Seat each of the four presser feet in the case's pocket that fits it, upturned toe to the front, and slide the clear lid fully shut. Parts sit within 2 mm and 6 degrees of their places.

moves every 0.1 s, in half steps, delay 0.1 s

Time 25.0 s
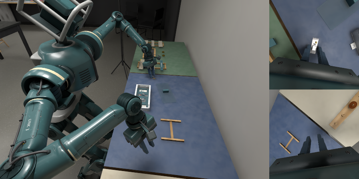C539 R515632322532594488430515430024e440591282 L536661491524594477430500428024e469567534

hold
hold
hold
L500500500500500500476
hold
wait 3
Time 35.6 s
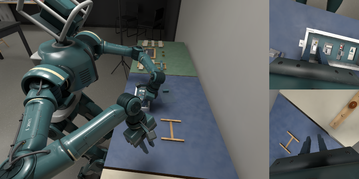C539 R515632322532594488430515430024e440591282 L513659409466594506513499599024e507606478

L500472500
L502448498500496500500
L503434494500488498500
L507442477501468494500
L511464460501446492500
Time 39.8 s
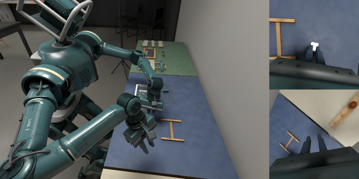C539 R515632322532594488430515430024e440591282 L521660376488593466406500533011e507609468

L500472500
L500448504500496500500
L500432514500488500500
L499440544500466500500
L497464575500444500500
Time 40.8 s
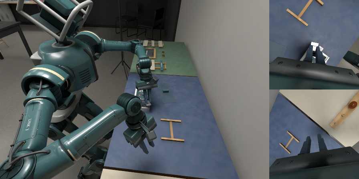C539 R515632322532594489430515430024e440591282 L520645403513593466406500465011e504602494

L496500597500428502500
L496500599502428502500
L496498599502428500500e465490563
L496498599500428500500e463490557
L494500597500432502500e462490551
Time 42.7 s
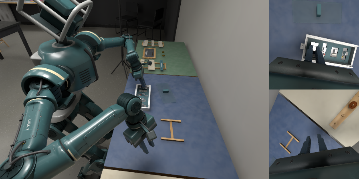C539 R515632322532594488430515430024e440591282 L518651446536593495487500401011e487602524

L500534502
L498530500
L500520500
L500514500
L500510500
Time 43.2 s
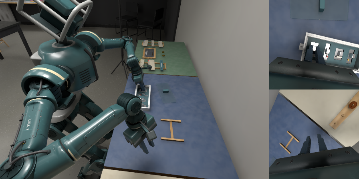C539 R515632322532594488430515430024e440591282 L518659446535594495488500401011e486606524

hold
hold
hold
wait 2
L500504500500500502513
L500502500
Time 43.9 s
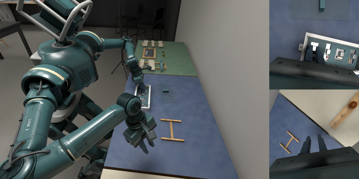C539 R515632322532594488430515430024e440591282 L518659446536593496488500401011e486606524

hold
hold
hold
L500488500500500500508
L500472500
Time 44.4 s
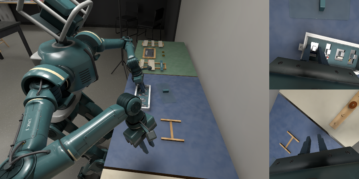C539 R515632322532594488430515430024e440591282 L518660446535594496488500401028e486606523

L502446500
L510432499500498500500
L548442496500490500500e522472481
L590466491500482500500e532482468
L613486488500480500500e539488455
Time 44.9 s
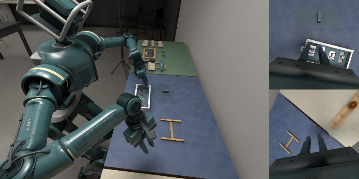C539 R515632322532594488430515430024e440591282 L525646446535594497492500400032e488601522

L616500490500480500500
L600512492500480498500
L580522492500484498500
L546528496
L516528498
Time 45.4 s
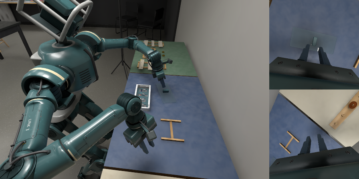C539 R515632322532594488430515430024e440591282 L550648443535594503509500400032e497600510

L502518500
hold
L500502500
hold
hold
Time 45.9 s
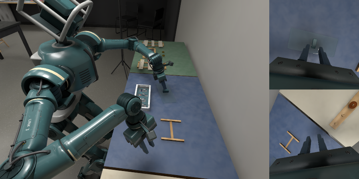C539 R515632322532594488430515430024e440591282 L551651443535594503509500400032e498602509

hold
L504508500
L508520501
L512532503
L514538502
L512534501
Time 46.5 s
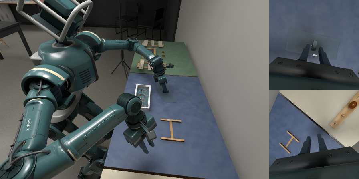C539 R515632322532594488430515430024e440591282 L553656443535594503509500400032e498604509

L508524501
L504514502
hold
L500500500
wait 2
L500498500500500500468
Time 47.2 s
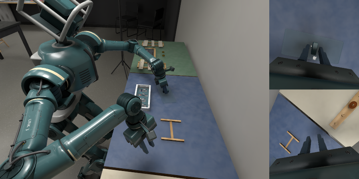C539 R515632322532594488430515430024e440591282 L554661443535594503509500400032e498606508

hold
L500500500
hold
hold
hold
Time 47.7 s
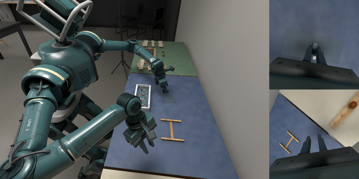C539 R515632322532594488430515430024e440591282 L554660443535594503509500400015e498606508

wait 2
L500488500
L500472500
L500444496
L493428489500502500500
L472438455500504500500
L448464420500508500500
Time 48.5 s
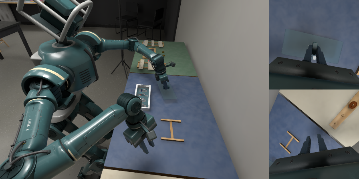C539 R515632322532594488430515430024e440591282 L554650442535594503508500400015e498602508

L436486401500508500500
L433496397500508500500e528500430
L433500397500508500500e527496422
L433500395500510500500
L433500395498510500500
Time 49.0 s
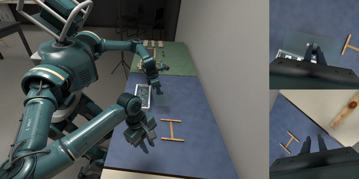C539 R515632322532594488430515430024e440591282 L538646418536593501501500400015e505601492

L433502397500510502500
L433502397500508502500
L433500397500508500500
L433500397498510500500
L435500399498510500500
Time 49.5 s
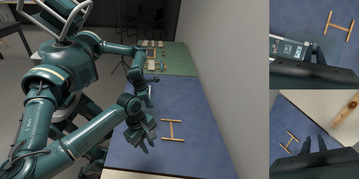C539 R515632322532594488430515430024e440591282 L520646391535594498493501400015e508602467

L443510414500508500500
L456520435500506500500
L478526464
L493524489
L500516500
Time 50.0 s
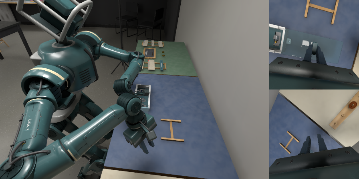C539 R515632322532594488430515430024e440591282 L507649371535594496487501401015e504603447

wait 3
L500500500
hold
hold
L501500508498500500500
L502500516496498500500
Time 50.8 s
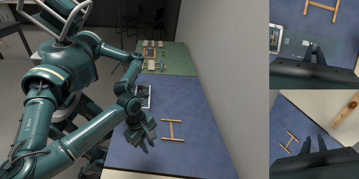C539 R515632322532594488430515430024e440591282 L507651371535594495487500401015e504605447

L503502522496498500500
L503504522
L502508520
L502508520
L503506522
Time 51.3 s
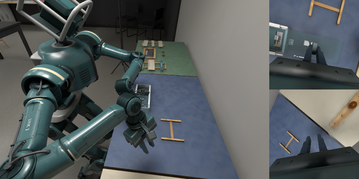C539 R515632322532594488430515430024e440591282 L507653376535594494488498401015e506606453

L503502522
L502500520
L502500518
L501500512498500500500
L500500504
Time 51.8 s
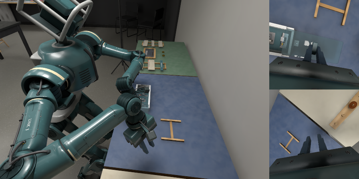C539 R515632322532594488430515430024e440591282 L508653381535594494488498401015e506606459

hold
hold
hold
L501500510500500500500
L501500526502500502500
L506500548504500502500
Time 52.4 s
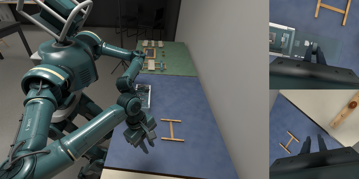C539 R515632322532594488430515430024e440591282 L508653382535593494488498401015e507606460

L508500564504500500500
L509500577
L510498583
L510498585
L510498585
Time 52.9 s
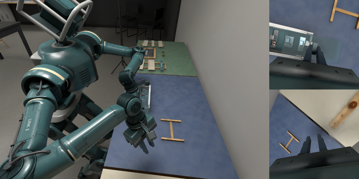C539 R515632322532594488430515430024e440591282 L510653400535594495488499401015e507606476

L508496586
L508496584
L508496569
L506496554
L505494538
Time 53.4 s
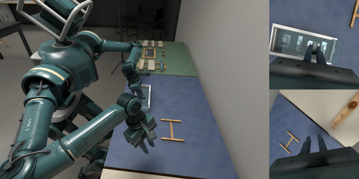C539 R515632322532594488430515430024e440591282 L513654421535594496488500401015e502605499

L501494526e489490527
L500494518e492490519
L501494512e494494517
L501494508e497494508
hold
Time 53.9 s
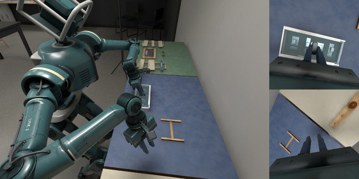C539 R515632322532594488430515430024e440591282 L514654428535594496487500401015e499604506

hold
hold
hold
L501498506500500500525
hold
hold
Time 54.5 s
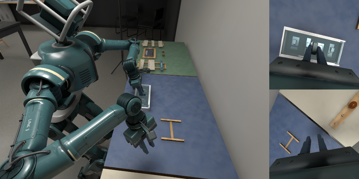C539 R515632322532594488430515430024e440591282 L514653428536593496488500401022e499604506

hold
hold
hold
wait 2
L500494498
L500486498
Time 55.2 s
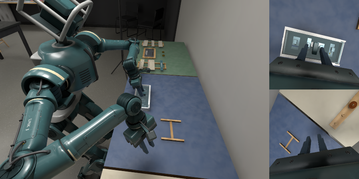C539 R515632322532594488430515430024e440591282 L514653429535594496487500401040e499604507

L500468502
L501446506
L505430522
L512426547
L514432563
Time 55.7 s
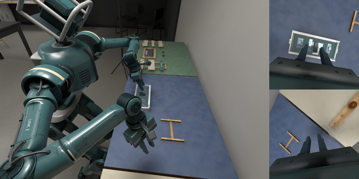C539 R515632322532594488430515430024e440591282 L515641432535594495487500401040e499598508

L513444561
L512460547
L508474531
L504486518
hold
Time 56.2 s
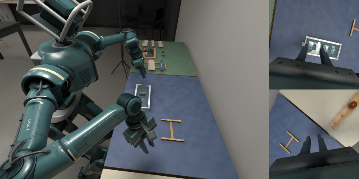C539 R515632322532594488430515430024e440591282 L518629444535594495487500401040e491592521

hold
hold
hold
hold
hold
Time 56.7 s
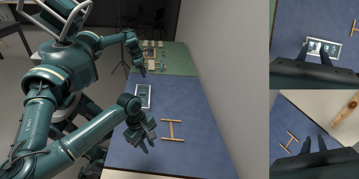C539 R515632322532594488430515430024e440591282 L518629445535594496487500401040e490592521

hold
hold
hold
hold
hold
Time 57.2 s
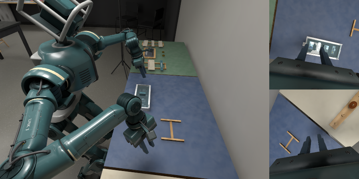C539 R515632322532594488430515430024e440591282 L518629445535594496487500401040e490592521

done
